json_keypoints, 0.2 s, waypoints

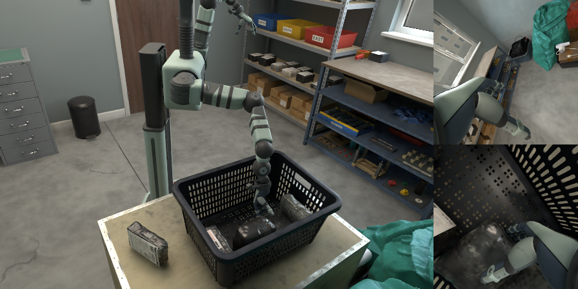R 450 -503 71, 46 -66 -60, -33 50 -80, 81, tips 13 -10 103, 17 91 103, 3 92 105, -11 91 102. L 324 431 559, 0 0 -100, -100 0 0, 81, tips 13 10 103, 18 -89 104, 3 -89 105, -11 -90 102. Base. Camera 284 -1326 927, -5 84 -55, 100 8 4
{"right": {"points": [395.0, -423.6, 142.4, 466.6, -527.7, 111.3, 433.3, -477.9, 30.5], "thumb": [13.2, -10.2, 103.2], "index": [17.4, 91.0, 103.3], "middle": [2.8, 91.8, 105.0], "ring": [-10.9, 90.7, 101.9]}, "left": {"points": [324.7, 431.4, 678.8, 274.1, 431.3, 559.0, 374.7, 431.3, 558.7], "thumb": [12.6, 10.3, 103.3], "index": [17.7, -89.0, 104.3], "middle": [3.3, -89.5, 105.3], "ring": [-10.6, -90.1, 102.1]}, "base": [0.0, 0.0, 0.000]}

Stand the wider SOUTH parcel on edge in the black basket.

{"right": {"points": [394.1, -422.5, 168.7, 466.2, -527.5, 142.3, 434.4, -480.4, 59.4], "thumb": [13.1, -10.2, 103.2], "index": [18.4, 88.0, 104.3], "middle": [2.8, 90.1, 105.4], "ring": [-10.9, 90.2, 102.3]}, "left": {"points": [323.8, 431.7, 678.9, 273.4, 431.5, 559.0, 374.0, 431.5, 558.9]}, "base": [0.1, 0.0, 0.000]}
